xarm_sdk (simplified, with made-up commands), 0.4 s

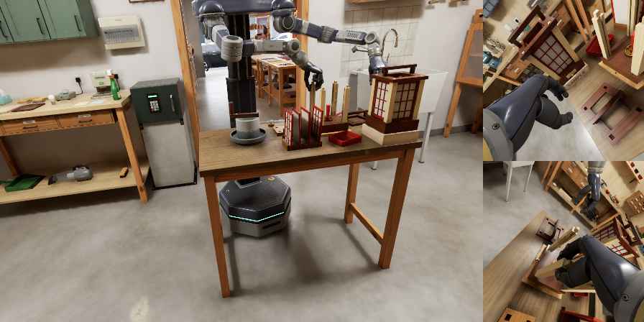R 396 192 1013, 2 2 -100, 26 96 2, 17, tips 15 29 124, 24 61 125, 6 61 126, -10 42 56, -22 42 51. L 479 512 1002, 0 0 -100, -91 41 0, 33, tips 14 -22 124, 24 -71 126, 6 -71 126, -10 -40 66, -21 -39 59. Base. Camera 1555 -679 1303, -84 32 -43, 39 92 -8
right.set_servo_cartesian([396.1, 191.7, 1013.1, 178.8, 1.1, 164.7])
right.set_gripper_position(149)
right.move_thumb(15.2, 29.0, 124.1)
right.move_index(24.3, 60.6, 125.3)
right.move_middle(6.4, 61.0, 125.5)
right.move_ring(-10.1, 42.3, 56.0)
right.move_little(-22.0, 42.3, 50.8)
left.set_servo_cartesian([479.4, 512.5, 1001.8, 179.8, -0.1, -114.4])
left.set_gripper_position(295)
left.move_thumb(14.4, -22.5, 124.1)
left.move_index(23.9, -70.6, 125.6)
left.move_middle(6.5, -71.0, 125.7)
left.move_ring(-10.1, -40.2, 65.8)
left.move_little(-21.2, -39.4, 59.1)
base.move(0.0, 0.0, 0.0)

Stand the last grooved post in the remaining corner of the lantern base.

right.set_servo_cartesian([395.7, 192.0, 1006.1, 178.8, 1.1, 164.7])
right.set_gripper_position(18)
right.move_thumb(17.3, 47.4, 118.5)
right.move_index(22.3, 51.6, 122.3)
right.move_middle(5.4, 51.8, 121.0)
right.move_ring(-10.1, 42.9, 55.9)
right.move_little(-21.7, 42.3, 50.7)
left.set_servo_cartesian([479.5, 512.3, 1001.9, 179.8, -0.1, -114.4])
left.set_gripper_position(293)
left.move_thumb(14.5, -22.6, 124.1)
left.move_index(23.8, -70.7, 125.6)
left.move_middle(6.5, -70.9, 125.7)
left.move_ring(-10.2, -40.1, 65.8)
left.move_little(-21.5, -39.4, 58.5)
